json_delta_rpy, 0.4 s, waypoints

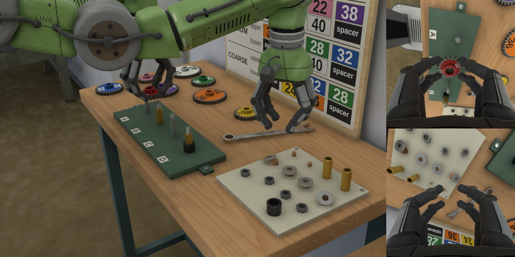R 560 -308 94, -1 1 -100, -51 86 1, 26, tips 19 -21 147, 18 21 147, -18 21 147, -18 -21 147. L 410 -15 97, 0 1 -100, 99 12 0, 32, tips 19 23 145, 18 -26 145, -18 -25 145, -18 23 145. Base. Camera 92 -864 466, 39 79 -47, 88 -47 -7

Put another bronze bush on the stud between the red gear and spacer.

{"right": {"position": {"x": 39.5, "y": -82.4, "z": -9.3}, "rotation": {"roll": -0.5, "pitch": 0.0, "yaw": 8.9}, "thumb": {"thumb_x": 0.0, "thumb_y": -0.1, "thumb_z": 0.0}, "index": {"index_x": 0.0, "index_y": -0.8, "index_z": -0.1}, "middle": {"middle_x": 0.0, "middle_y": 0.1, "middle_z": -0.1}, "ring": {"ring_x": 0.0, "ring_y": -0.1, "ring_z": 0.0}}, "left": {"position": {"x": 7.0, "y": -23.0, "z": -19.2}, "rotation": {"roll": -0.3, "pitch": -0.2, "yaw": 1.5}, "grip": 0.14, "thumb": {"thumb_x": 0.2, "thumb_y": -26.1, "thumb_z": -11.5}, "index": {"index_x": 0.0, "index_y": 37.7, "index_z": -18.1}, "middle": {"middle_x": 0.0, "middle_y": 35.5, "middle_z": -16.6}, "ring": {"ring_x": 0.0, "ring_y": -34.2, "ring_z": -16.7}}, "base": {"forward": -0.2, "left": 0.0, "turn_left": 0.0}}
